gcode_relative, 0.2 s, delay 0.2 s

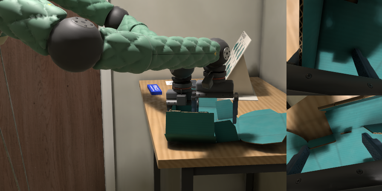R 865 30 83, 2 -1 -100, -100 5 -2, 110. L 760 187 13, 3 0 -100, 100 -5 3, 80. Base. Camera 829 -1205 471, -15 96 -25, 99 15 -2

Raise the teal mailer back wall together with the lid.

T1 G91 G1 X-20.6 Y0.6 Z2.8 A0.4 B0.1 C0.4 S107.0
T2 G91 G1 X0.0 Y0.0 Z0.0 A0.0 B0.0 C0.0 S80.2
